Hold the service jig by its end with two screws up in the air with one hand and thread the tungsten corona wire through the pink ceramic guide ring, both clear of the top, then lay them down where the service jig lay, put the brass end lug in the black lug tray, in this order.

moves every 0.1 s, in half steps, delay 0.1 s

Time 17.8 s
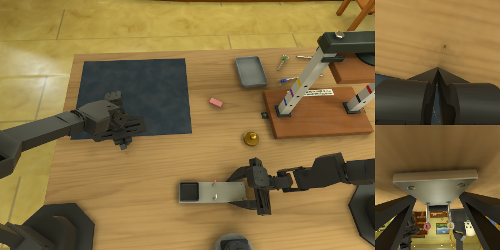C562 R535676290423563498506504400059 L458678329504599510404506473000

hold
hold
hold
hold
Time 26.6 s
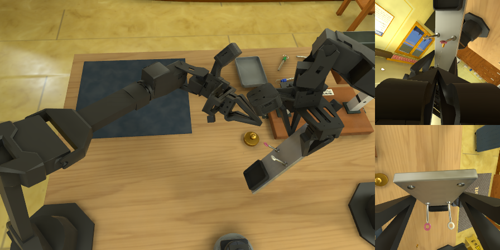C562 R560613300509592462517461409059 L545610310585509449534565568000

hold
hold
hold
hold
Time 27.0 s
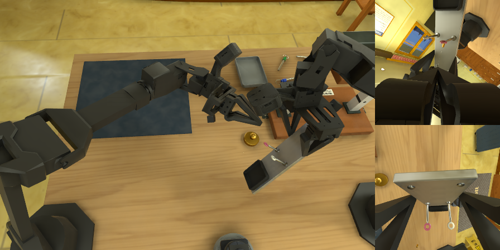C562 R560613300509592462517461409059 L545610310585509449534565568000

hold
hold
hold
hold
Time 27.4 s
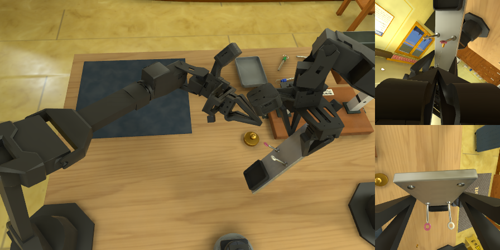C562 R560613300509592462517461409059 L545610310585509449534565568000

hold
hold
hold
L509482499
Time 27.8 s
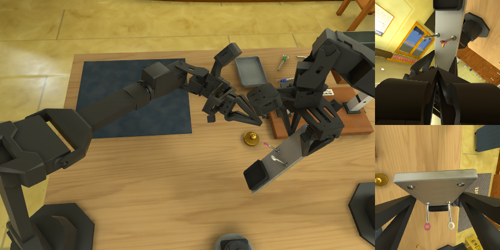C562 R560613300509592462517461409059 L545610310585509449534565568000

L517484496503500498500
L527480494
L534476489503500498500
L537476487502500496500
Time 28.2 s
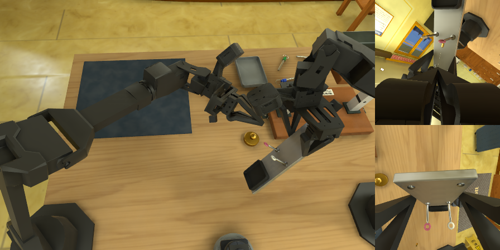C562 R560613300509592462517461409059 L547610310585509449533565568000

L534476486
L528480488
L522482490
L514482493
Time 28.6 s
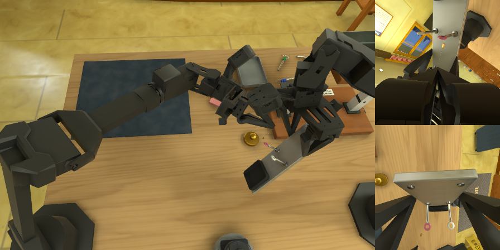C562 R560613300509592462517461409059 L552609307585510449534565568000

L509482496
hold
hold
hold
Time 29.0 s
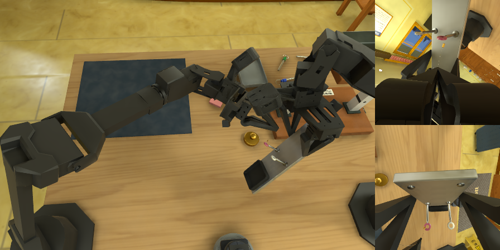C562 R560613300509592462517461409059 L553610307585510449533565568000

hold
hold
hold
hold
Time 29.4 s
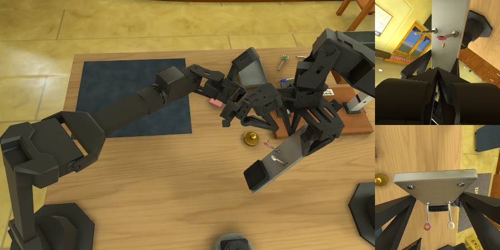C562 R560613300509592462517461409059 L553609307585510449533565568000

hold
hold
hold
L503480498
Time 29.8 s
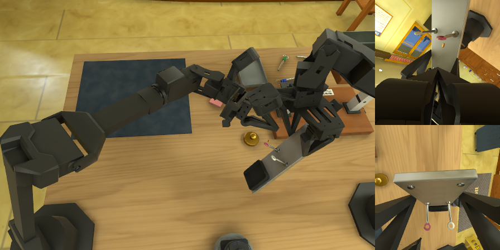C562 R560613300509592462517461409059 L553609307585510449533565568000

hold
hold
hold
hold
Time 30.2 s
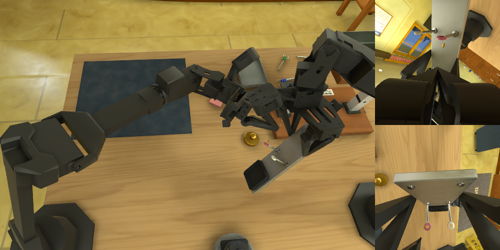C562 R560613300509592462517461409059 L553609307585510449533565568000

hold
hold
hold
hold
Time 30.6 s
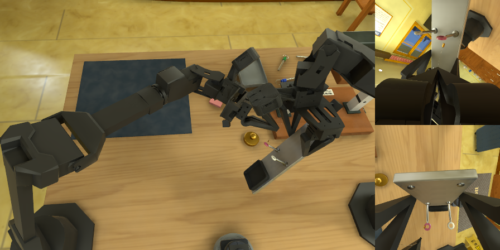C562 R560613300509592462517461409059 L553609307585510449533565568000

hold
hold
hold
hold
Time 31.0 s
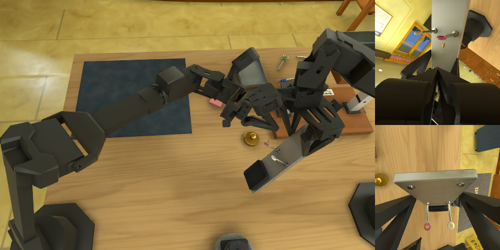C562 R560613300509592462517461409059 L553609307585510449533565568000

hold
hold
hold
hold
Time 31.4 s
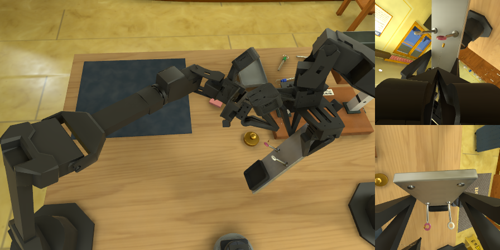C562 R560613300509592462517461409059 L553609307585510449533565568000

hold
hold
hold
hold
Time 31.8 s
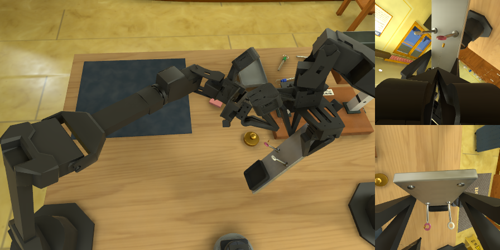C562 R560613300509592462517461409059 L553609307585510449533565568000

hold
hold
hold
hold
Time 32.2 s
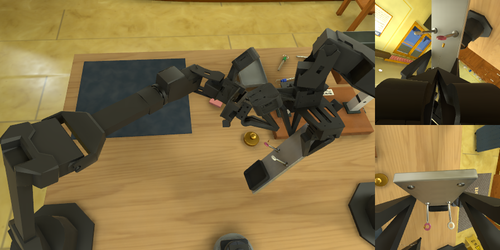C562 R560613300509592462517461409059 L553609307585510449533565568000

hold
hold
hold
hold
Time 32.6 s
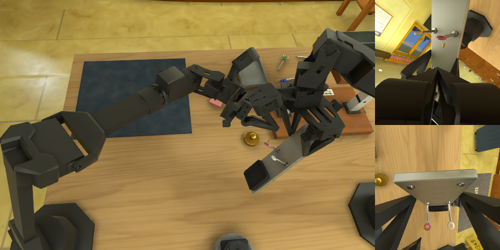C562 R560613300509592462517461409059 L553609307585510449533565568000

hold
hold
hold
hold
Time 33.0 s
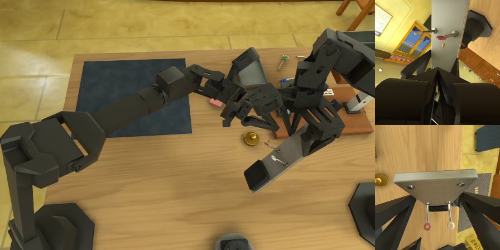C562 R560613300509592462517461409059 L553609307585510449533565568000

hold
hold
hold
hold
